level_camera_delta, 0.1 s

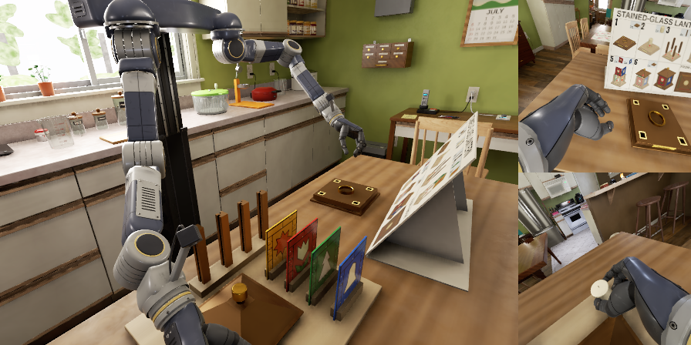R -16 386 227, 82 57 -3, -4 0 -100, 20, tips 15 22 124, 16 70 125, 6 44 70, -10 40 62, -19 35 60. L 314 341 973, -19 73 -65, -96 0 28, 16, tips 15 -31 124, 21 -62 126, 4 -62 125, -12 -63 122, -28 -65 109. Base. Camera 439, -2 39 92, 100 5 0

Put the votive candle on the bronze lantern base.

R502467505500500500486t502527492i503474491m500500501r500500500l501500500 L500500500500500500499t500500500i500500500m500500500r500500500 B500500500
